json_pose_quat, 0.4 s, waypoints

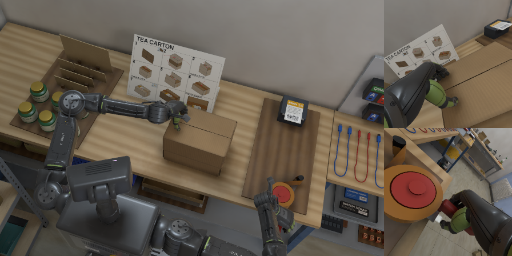R 314 -579 16, -1 1 -100, 8 -100 -1, 35, tips 15 21 125, 21 72 125, 4 72 125, -13 72 122, -28 75 110. L 524 -80 209, 4 -24 -97, -100 1 -5, 67, tips 16 -9 124, 21 -90 126, 4 -91 125, -12 -89 121, -28 -93 108. Base. Camera -322 -288 1582, 51 10 -85, 29 -95 7
{"right": {"position": [0.314, -0.579, 0.016], "rotation": [0.003, -0.999, -0.040, 0.003], "gripper": 0.035, "thumb": [0.015, 0.021, 0.125], "index": [0.021, 0.072, 0.125], "middle": [0.004, 0.072, 0.125], "ring": [-0.013, 0.072, 0.122], "little": [-0.028, 0.075, 0.110]}, "left": {"position": [0.524, -0.080, 0.209], "rotation": [0.067, 0.695, -0.708, 0.100], "gripper": 0.067, "thumb": [0.016, -0.009, 0.124], "index": [0.021, -0.090, 0.126], "middle": [0.004, -0.091, 0.125], "ring": [-0.012, -0.089, 0.121], "little": [-0.028, -0.093, 0.108]}, "base": [0.000, 0.000, 0.000]}

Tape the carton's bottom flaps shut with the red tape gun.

{"right": {"position": [0.315, -0.579, -0.014], "rotation": [0.004, -0.999, -0.044, 0.003], "gripper": 0.036}, "left": {"position": [0.523, -0.081, 0.200], "rotation": [0.068, 0.695, -0.709, 0.098], "gripper": 0.071, "thumb": [0.015, -0.005, 0.124], "index": [0.021, -0.089, 0.126], "ring": [-0.013, -0.091, 0.122]}}
